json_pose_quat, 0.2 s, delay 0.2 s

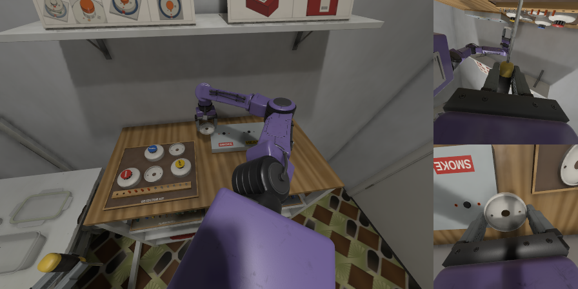R 416 -582 98, 0 0 -100, 76 64 0, 86. L 397 78 194, 0 -100 -6, 100 0 0, 29. Base. Head -62 49. Camera 86 -70 647, 30 -58 -76, -89 -46 0
{"right": {"position": [0.416, -0.582, 0.098], "rotation": [0.000, 0.422, 0.907, 0.001], "gripper": 0.086}, "left": {"position": [0.397, 0.078, 0.194], "rotation": [0.485, 0.512, 0.516, -0.485], "gripper": 0.029}, "base": [0.000, 0.000, 0.000], "head": [-1.091, 0.856]}

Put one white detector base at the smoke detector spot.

{"right": {"position": [0.417, -0.580, 0.099], "rotation": [-0.001, 0.422, 0.907, 0.000], "gripper": 0.076}, "left": {"position": [0.396, 0.079, 0.194], "rotation": [0.486, 0.512, 0.516, -0.485], "gripper": 0.000}, "base": [0.000, 0.000, -0.091]}
